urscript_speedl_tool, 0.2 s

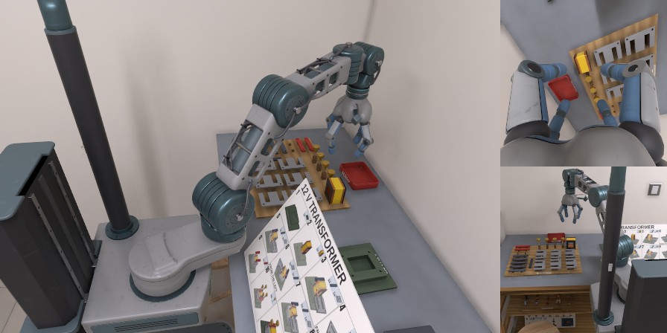R 298 534 834, 0 100 0, -55 0 83, 85, tips 0 -52 157, 52 0 157, 0 52 157, -52 0 157. Base. Camera 764, 1 60 80, 100 -2 0

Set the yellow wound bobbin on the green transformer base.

speedl(in_tool([0.000, -0.004, 0.025, 0.00, 0.00, 0.00]), a=5)
rq_move(120)
set_thumb([0.000, 0.000, 0.000])
set_index([0.000, 0.000, 0.000])
set_middle([0.000, 0.000, 0.000])
set_ring([0.000, 0.000, 0.000])
set_base([0.000, 0.000, 0.00])
